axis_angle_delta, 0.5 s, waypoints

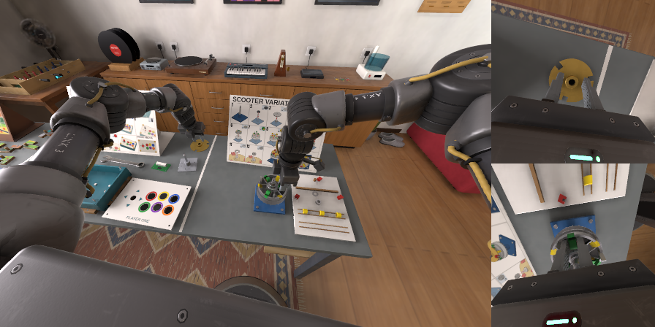R 477 -49 106, 0 0 -100, -99 -15 0, 17. L 730 385 43, 34 3 -94, 8 -100 0, 36. Base. Camera 127 15 591, 65 13 -75, 19 -98 0

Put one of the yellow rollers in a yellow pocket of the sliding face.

right position: -0.1 -0.9 3.2; rotation: 0.00 0.00 1.00 3.5
left position: 0.0 0.0 0.0
base: 0.0 0.0 0.0
